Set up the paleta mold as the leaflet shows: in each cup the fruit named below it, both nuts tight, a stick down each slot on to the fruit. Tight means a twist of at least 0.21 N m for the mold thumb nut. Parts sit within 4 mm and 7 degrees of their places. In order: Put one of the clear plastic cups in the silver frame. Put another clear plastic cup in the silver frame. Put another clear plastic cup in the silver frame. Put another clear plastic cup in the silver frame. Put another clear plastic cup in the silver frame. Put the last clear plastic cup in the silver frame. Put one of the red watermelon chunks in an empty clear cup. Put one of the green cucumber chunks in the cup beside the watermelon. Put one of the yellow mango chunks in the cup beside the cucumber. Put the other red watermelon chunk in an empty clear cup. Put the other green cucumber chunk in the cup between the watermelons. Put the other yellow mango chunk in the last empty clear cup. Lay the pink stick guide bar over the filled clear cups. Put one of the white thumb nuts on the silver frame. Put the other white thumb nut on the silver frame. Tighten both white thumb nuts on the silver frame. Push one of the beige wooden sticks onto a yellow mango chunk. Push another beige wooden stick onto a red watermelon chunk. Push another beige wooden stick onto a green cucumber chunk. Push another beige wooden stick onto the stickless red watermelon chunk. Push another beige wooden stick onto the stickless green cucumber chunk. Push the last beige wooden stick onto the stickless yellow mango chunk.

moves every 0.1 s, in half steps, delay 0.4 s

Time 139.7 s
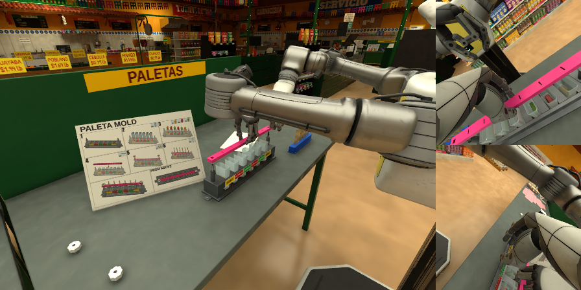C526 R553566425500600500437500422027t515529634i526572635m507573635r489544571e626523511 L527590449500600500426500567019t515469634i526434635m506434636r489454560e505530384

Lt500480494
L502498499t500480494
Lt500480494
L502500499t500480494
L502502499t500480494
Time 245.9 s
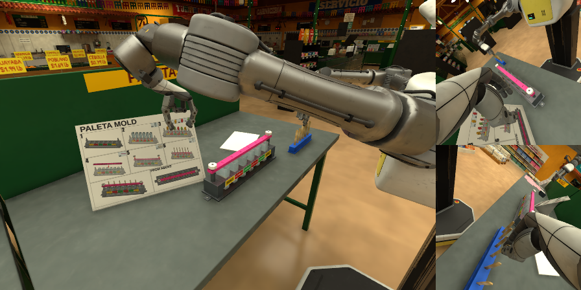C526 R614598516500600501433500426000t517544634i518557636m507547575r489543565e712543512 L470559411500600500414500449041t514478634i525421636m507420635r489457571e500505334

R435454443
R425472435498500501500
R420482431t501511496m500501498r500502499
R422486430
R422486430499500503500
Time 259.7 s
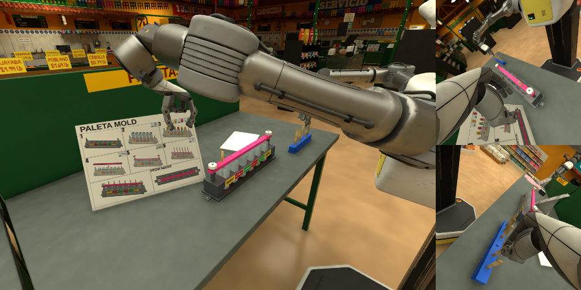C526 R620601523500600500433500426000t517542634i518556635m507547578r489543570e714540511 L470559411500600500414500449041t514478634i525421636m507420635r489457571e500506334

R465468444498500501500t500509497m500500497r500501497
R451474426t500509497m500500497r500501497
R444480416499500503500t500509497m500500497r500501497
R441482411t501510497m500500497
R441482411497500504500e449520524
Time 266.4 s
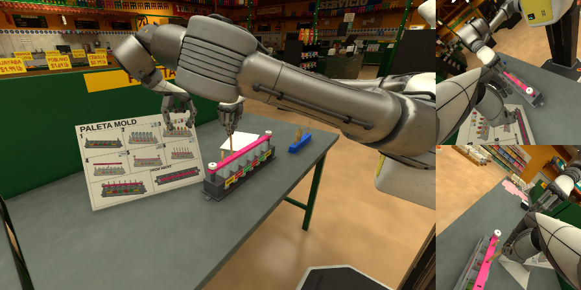C526 R511575433494600494424491436000t517543633i518557635m507548568r489546560e605547498 L469559411500600500414500449041t514478634i525421636m507420635r489457571e500506334

hold
hold
R509508500499498503500
R512520501496496506500
R514532502496496509500
R514542502498498510500
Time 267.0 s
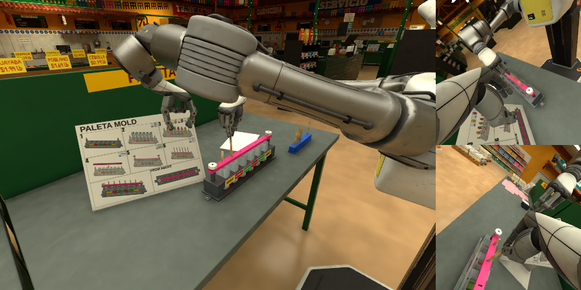C526 R511577433494600494424491436000t517543633i518557635m507548568r489546560e605548498 L469559411500600500414500449041t514478634i525421636m507420635r489457571e500506334

R509546500499498507500
R506544499
R504534498
R502524499
R503512501
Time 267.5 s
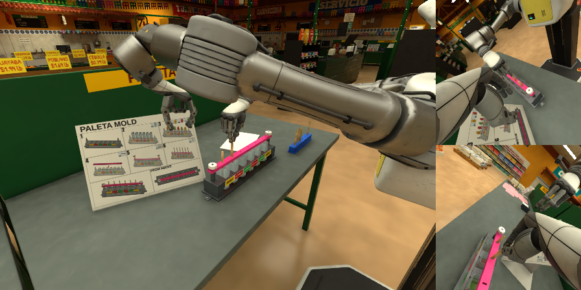C526 R513584433488599492426486434000t517543633i518557635m507548568r489546560e609555500 L469559411500600500414500449041t514478634i525421636m507420635r489457571e500506334

R504506500t501508498i502489496
R503502501
R501500502
R499500503
R499500503
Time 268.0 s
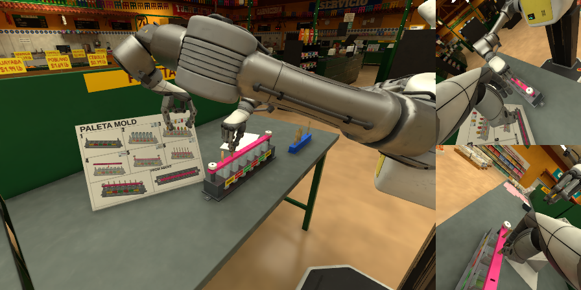C526 R513592433488599491427485433000t517543633i518557635m507548568r489546560e611561500 L469559411500600500414500449041t514478634i525421636m507420635r489457571e500506334

hold
hold
R503498501t501506498i501492497
Rt500502499i500497499
R503498501t500499500i500501500
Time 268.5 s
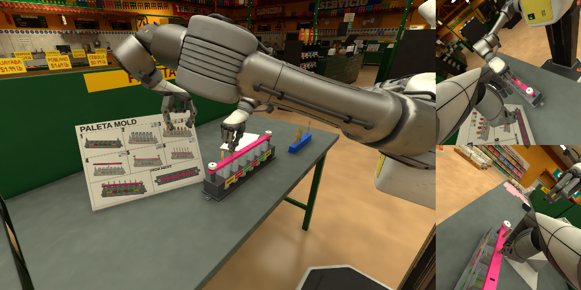C526 R512593433488599491427485434000t517543633i519556635m507548568r489546560e611561499 L469559411500600500414500449041t514478634i525421636m507420635r489457571e500506334

hold
R503496501t500499500i500501500
Rt500499500i500501500
Rt500497500i500503500
R504494498t499493500i499508500m500499504r500499503
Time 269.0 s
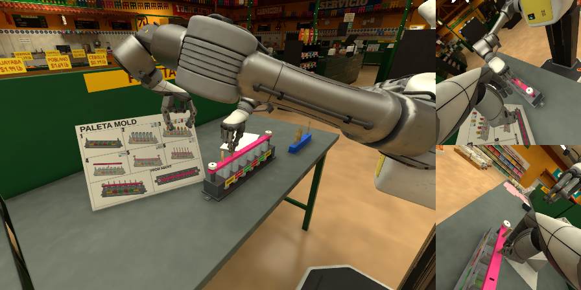C526 R512593434488599491427485434000t517542634i519558636m507548568r489546560e611561499 L469559411500600500414500449041t514478634i525421636m507420635r489457571e500506334

R504482498t498490501i498510500m500499507r500498506
R504468500t499493501m500497506r500498508
R510454506i498505500m500500506r500498507
R518448513t500499500m499500505r500499505
R541460533501500497500m499501504
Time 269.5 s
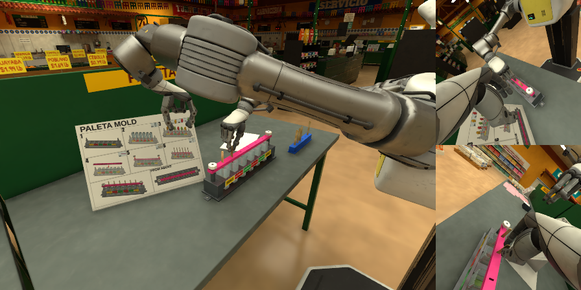C526 R512592434488599491427485434002t516537634i519563636m507547570r489546562e610561500 L469559411500600500414500449041t514478634i525421636m507420635r489457571e500506334

R565474552501498497500
R579492563501498497500m500501502r500500501
R584502568501498497500
R584508568503498496500e587494543
R583508566502498495500
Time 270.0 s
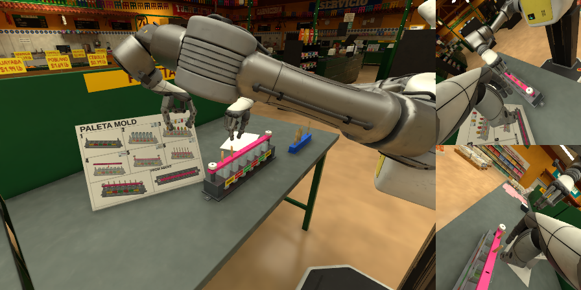C526 R518581439488599492427486433011t515532634i516570636m506547579r489543571e614555503 L469559411500600500414500449041t514478634i525421636m507420635r489457571e500506334

R583508566502498495500
R583510566
R584510568502496495500
R584508569
R584508568502498495500
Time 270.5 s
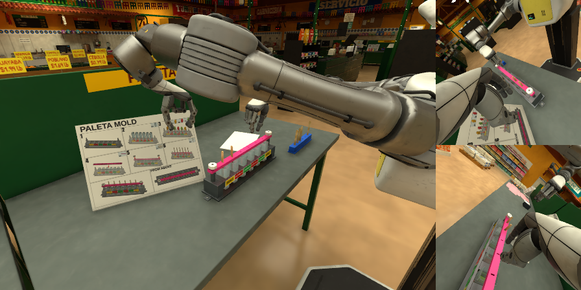C526 R540582457490599493428488432011t515532634i516570636m507547580r489543571e636554515 L469559411500600500414500449041t514478634i525421636m507420635r489457571e500506334

R583508566503498496500
R583508566503498496500
R581510567502498495500
R581510567
R583510566502498495500e576476491
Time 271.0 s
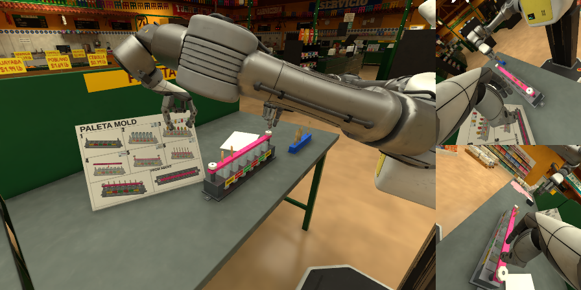C526 R562584475492600495429491430011t515532634i516570636m507547580r489543571e662552521 L469559411500600500414500449041t514478634i525421636m507420635r489457571e500506334

R583508566502496495500e572474488
R581508567e566474484
R583510566503498496500
R584510568503498496500
R583508566502498495500
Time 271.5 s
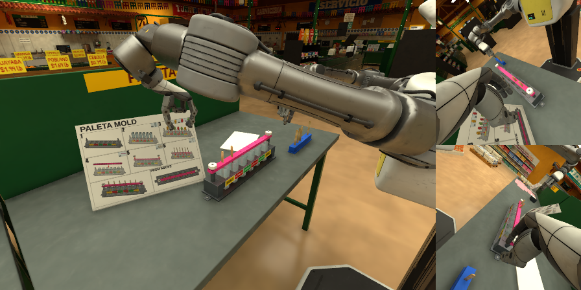C526 R585587493495600497430494429011t515532634i516570636m507547580r489543571e687547520 L469559411500600500414500449041t514478634i525421636m507420635r489457571e500506334

R581508567502498495500
R580508565
R579510563502498495500
R569514557
R557518545
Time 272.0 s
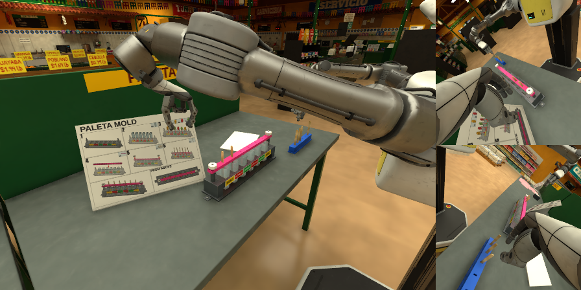C526 R607589511497600498431497427011t515532634i516570636m507547580r489543571e707539514 L470559411500600500414500449041t514478634i525421636m507420635r489457571e500505334

R540518529501498497500
R523518515
R509510504
hold
hold
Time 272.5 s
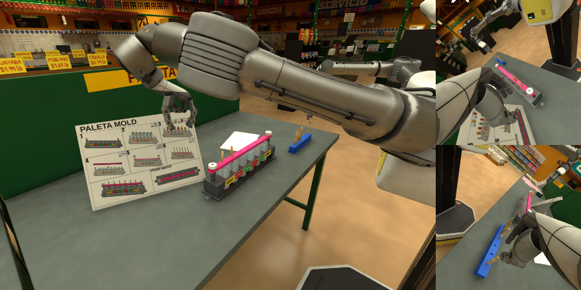C526 R625593527499600499432499427011t515532634i516570636m507547580r489543571e716533509 L470559411500600500414500449041t514478634i525421636m507420635r489457571e500505334

hold
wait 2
R498500496
hold
R501498497
hold
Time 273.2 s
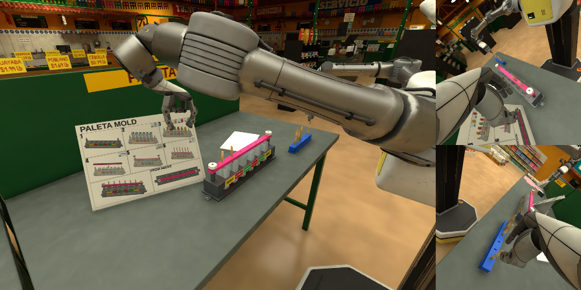C526 R627595528500600499433499426011t515532634i516570636m507547580r489543571e717534509 L470559411500600500414500449041t514478634i525421636m507420635r489457571e500505334

hold
R500508500502500499500t500503500i500496500
R501518502t501505500i501494500
R501524502e493508504
R502524499t501504500i501494500e495508503
R501520497t501504500i500494500
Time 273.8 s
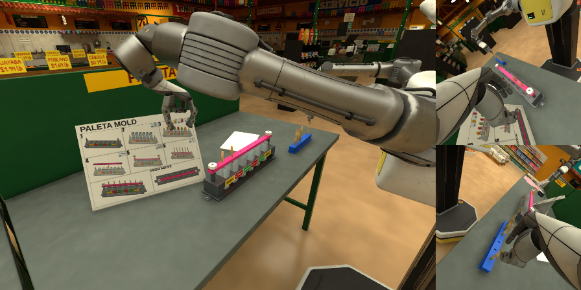C526 R626595528500600500433500426011t515532634i516570636m507547580r489543571e717534509 L470559411500600500414500449041t514478634i525421636m507420635r489457571e500505334

R501516497t501504500i500494500
Rt500504500i500494500
Rt501504500i501495499
R501498497t501504500i501496499
Rt500501500
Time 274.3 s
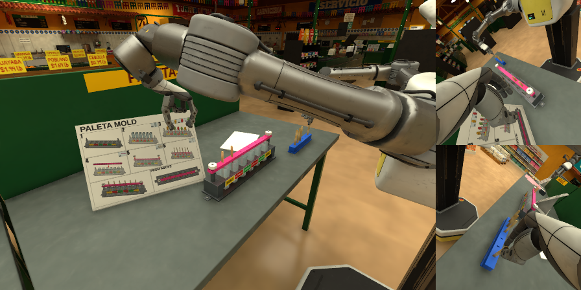C526 R626602528500600500433500426000t517539634i517561636m507547580r489543571e716536510 L470559411500600500414500449041t514478634i525421636m507420635r489457571e500506334

Rt501505498i501494498m500500499r500500499
R502496499t501509497i502489497m500500496r500500497
R502486499t501511496i502487496
R501472497t501511496m500500497r500500497
R501464497t501512496m500500497r500500497
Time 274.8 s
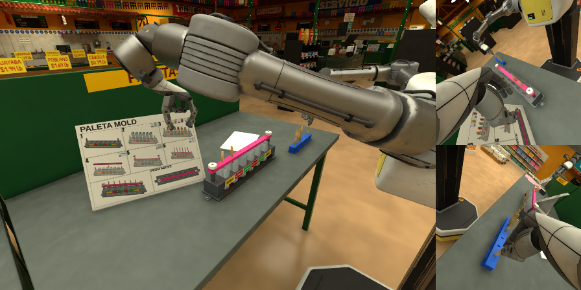C526 R626603528500600500433500426000t517541635i518557636m507547580r489543571e716537510 L470559411500600500414500449041t514478634i525421636m507420635r489457571e500506334

R500460496t501513496m500500497r500500497
R493460486t501512496m500500497r500500497
R483462471m500500497r500501497
R468468449
R453474430499500503500t502512496m500500497r500501497
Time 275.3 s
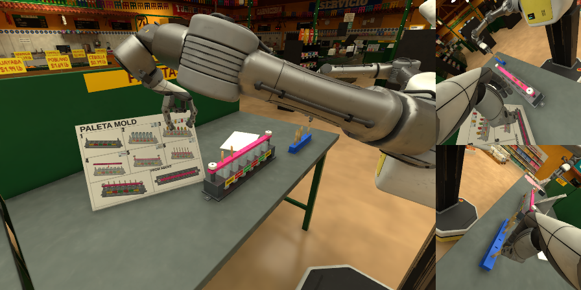C526 R626597528500600500433500426000t517541634i519554635m507548575r489543567e717534509 L470559411500600500414500449041t514478634i525421636m507420635r489457571e500506334

R447480417
R443482414m500500497r500501498
R440482414496500502500e459516521
R439482414
R438482417497500504500i501490496m500501499r500502499
